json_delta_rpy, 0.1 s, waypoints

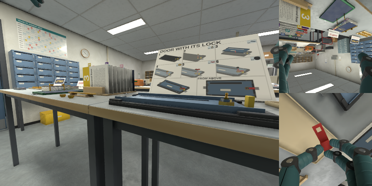R 534 -107 91, 21 9 -97, 57 80 20, 5, tips 0 -12 144, 12 16 146, -12 4 145. L 206 578 335, 65 58 -50, -63 78 8, 126, tips 0 75 145, 12 -74 147, -12 -74 147. Base. Camera 166 53 60, 81 58 -9, 58 -81 0

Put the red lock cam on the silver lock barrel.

{"right": {"position": {"x": -31.4, "y": 26.7, "z": 10.0}, "rotation": {"roll": 5.7, "pitch": 4.7, "yaw": -30.3}, "grip": 0.00, "thumb": {"thumb_x": 0.0, "thumb_y": 11.0, "thumb_z": -5.0}, "index": {"index_x": 0.0, "index_y": -15.0, "index_z": -6.0}, "middle": {"middle_x": 0.0, "middle_y": -4.0, "middle_z": -2.0}}, "left": {"position": {"x": 0.6, "y": 0.0, "z": -0.5}}, "base": {"forward": 0.0, "left": 0.2, "turn_left": 0.0}}
